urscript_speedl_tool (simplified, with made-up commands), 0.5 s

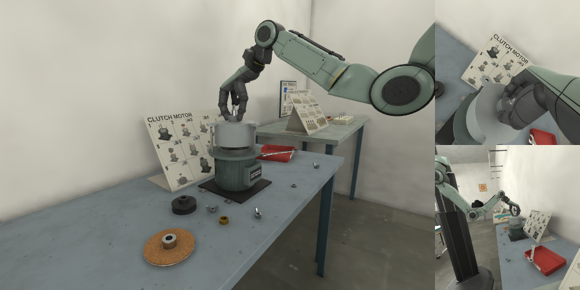R 54 73 712, 0 100 1, -73 0 68, 28, tips 20 32 148, 31 79 150, 8 81 150, -14 50 70. Base. Camera 337, -1 24 97, 100 4 0

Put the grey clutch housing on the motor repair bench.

speedl(in_tool([-0.001, -0.001, -0.132, 0.00, 0.00, 0.00]), a=5)
rq_move(227)
set_thumb([0.000, 0.000, 0.000])
set_index([0.000, 0.000, 0.000])
set_middle([0.000, 0.000, 0.000])
set_ring([0.000, 0.001, -0.002])
set_base([0.000, 0.000, 0.000])
